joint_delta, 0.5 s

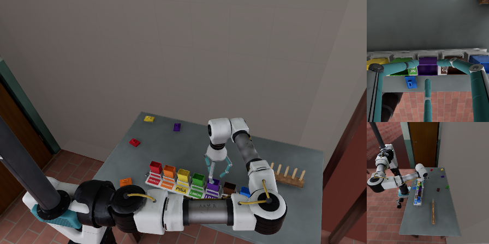R joints 85 86 -88 108 -88 90 -26, 384 -410 120, -7 4 -100, -67 -75 1, 46, tips 0 -29 200, 25 14 200, -26 15 200. Torso joints 386. Base. Camera -283 -494 1131, 68 21 -70, 21 -97 -8

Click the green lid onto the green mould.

R499422522389524490674475t500512499i487493498m514493498 B500500500
